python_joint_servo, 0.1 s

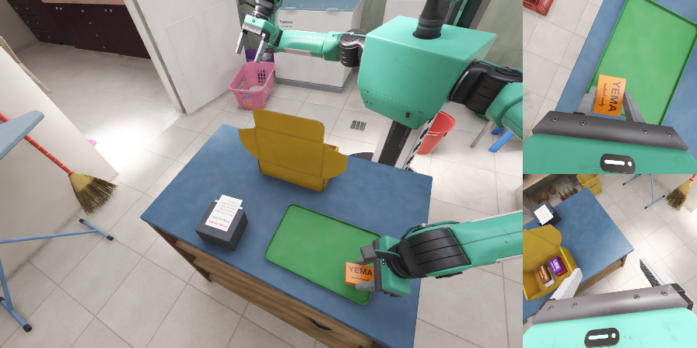R joints 71 76 -22 123 -94 107 39, 471 -430 1112, 61 0 -79, -1 -100 0, 110. L joints 98 51 -99 82 -75 65 -25, 723 309 871, 26 -33 -91, -79 -61 0, 49. Torso joints 476. Base. Camera 969 343 1508, -33 -55 -77, -77 62 -12
right.servo_j([1.238, 1.325, -0.378, 2.143, -1.636, 1.861, 0.682])
right.gripper.move(0.110)
left.servo_j([1.715, 0.889, -1.724, 1.427, -1.304, 1.135, -0.428])
left.gripper.move(0.049)
torso.move(0.476)
base.move(0.000, 0.000, 0.000)

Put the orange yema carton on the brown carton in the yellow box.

left.servo_j([1.785, 0.943, -1.733, 1.601, -1.370, 1.143, -0.184])
left.gripper.move(0.045)
